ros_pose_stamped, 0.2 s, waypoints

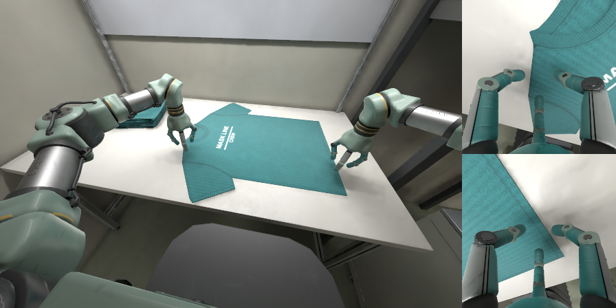R 583 -325 49, 0 0 -100, -89 -45 0, 50, tips 0 -34 146, 28 16 146, -28 16 146. L 582 315 49, 0 0 -100, 85 -52 0, 54, tips 0 35 146, 30 -18 147, -30 -17 147. Base. Camera 107 15 492, 70 14 -70, 19 -98 0
right_pose: {position: {x: 0.5829, y: -0.3252, z: 0.0492}, orientation: {x: -0.853, y: 0.522, z: 0.001, w: 0.000}}
right_gripper: {position: 0.0495}
right_thumb: {thumb_x: 0.0000, thumb_y: -0.0336, thumb_z: 0.1461}
right_index: {index_x: 0.0276, index_y: 0.0162, index_z: 0.1458}
right_middle: {middle_x: -0.0283, middle_y: 0.0164, middle_z: 0.1458}
left_pose: {position: {x: 0.5819, y: 0.3153, z: 0.0494}, orientation: {x: -0.872, y: -0.490, z: 0.002, w: 0.001}}
left_gripper: {position: 0.0540}
left_thumb: {thumb_x: 0.0000, thumb_y: 0.0352, thumb_z: 0.1465}
left_index: {index_x: 0.0301, index_y: -0.0177, index_z: 0.1465}
left_middle: {middle_x: -0.0304, middle_y: -0.0173, middle_z: 0.1465}
base: {forward: 0.0000, left: 0.0000, turn_left: 0.000}

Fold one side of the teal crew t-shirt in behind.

right_pose: {position: {x: 0.5821, y: -0.3257, z: 0.0448}, orientation: {x: -0.866, y: 0.500, z: 0.002, w: 0.000}}
right_gripper: {position: 0.0548}
right_thumb: {thumb_x: 0.0000, thumb_y: -0.0353, thumb_z: 0.1468}
right_index: {index_x: 0.0304, index_y: 0.0181, index_z: 0.1465}
right_middle: {middle_x: -0.0310, middle_y: 0.0181, middle_z: 0.1465}
left_pose: {position: {x: 0.5825, y: 0.3151, z: 0.0452}, orientation: {x: -0.867, y: -0.497, z: 0.002, w: 0.001}}
left_gripper: {position: 0.0551}
left_thumb: {thumb_x: 0.0000, thumb_y: 0.0349, thumb_z: 0.1465}
left_index: {index_x: 0.0307, index_y: -0.0182, index_z: 0.1467}
left_middle: {middle_x: -0.0311, middle_y: -0.0176, middle_z: 0.1467}
base: {forward: 0.0001, left: 0.0001, turn_left: 0.000}
